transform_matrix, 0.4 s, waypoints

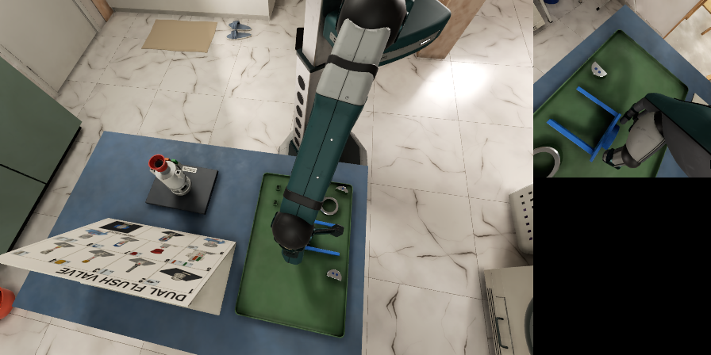R 466 -437 903, -45 40 -80, 60 -53 -60, 35, tips 15 12 124, 15 81 125, 6 44 74. Base. Camera 562 -524 1582, -39 10 -91, 41 91 -7
matrix: 0.664 0.596 -0.451 0.466 0.748 -0.529 0.401 -0.437 0.000 -0.604 -0.797 0.903; gripper: 0.035; thumb: 0.015 0.012 0.124; index: 0.015 0.081 0.125; middle: 0.006 0.044 0.074
base: 0.000 0.000 0.000

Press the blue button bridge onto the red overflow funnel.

matrix: 0.671 0.591 -0.448 0.457 0.742 -0.534 0.406 -0.429 0.000 -0.605 -0.797 0.887; thumb: 0.015 0.013 0.125; index: 0.015 0.081 0.126
